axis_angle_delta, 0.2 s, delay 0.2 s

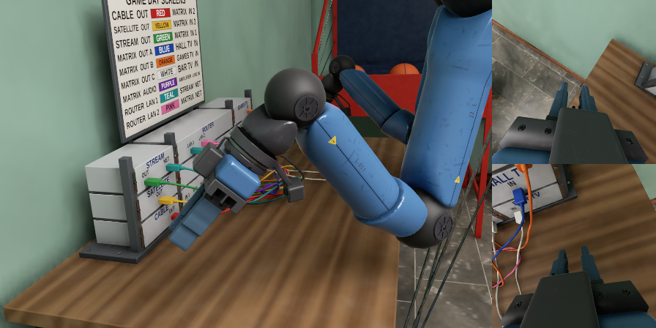R 486 -410 84, 57 -8 -82, -15 -99 0, 27. L 440 525 175, 62 29 -73, 42 -91 0, 24. Base. Camera 165 1048 446, 31 -90 -30, -95 -31 -6

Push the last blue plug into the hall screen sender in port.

right position: -0.4 -0.8 -1.1; rotation: -0.07 0.13 -0.99 0.9
left position: 0.0 0.0 0.0
base: 0.0 0.0 0.0
